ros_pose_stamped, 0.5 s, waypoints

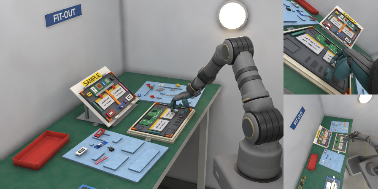R 205 -467 34, 10 14 -98, 81 -59 0, 8, tips 15 25 91, 15 53 92, 6 38 57. Base. Camera 559 901 764, -13 -90 -41, -99 15 -3
pose: {position: {x: 0.2053, y: -0.4666, z: 0.0341}, orientation: {x: -0.887, y: -0.454, z: -0.078, w: 0.040}}
gripper: {position: 0.0081}
thumb: {thumb_x: 0.0148, thumb_y: 0.0246, thumb_z: 0.0909}
index: {index_x: 0.0151, index_y: 0.0529, index_z: 0.0916}
middle: {middle_x: 0.0057, middle_y: 0.0376, middle_z: 0.0572}
base: {forward: 0.0000, left: 0.0000, turn_left: 0.000}

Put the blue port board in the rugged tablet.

pose: {position: {x: 0.3898, y: -0.3859, z: 0.0407}, orientation: {x: -0.917, y: -0.395, z: -0.055, w: 0.022}}
gripper: {position: 0.0068}
thumb: {thumb_x: 0.0148, thumb_y: 0.0256, thumb_z: 0.0908}
index: {index_x: 0.0147, index_y: 0.0533, index_z: 0.0916}
middle: {middle_x: 0.0055, middle_y: 0.0365, middle_z: 0.0624}
base: {forward: 0.0000, left: 0.0001, turn_left: 0.000}
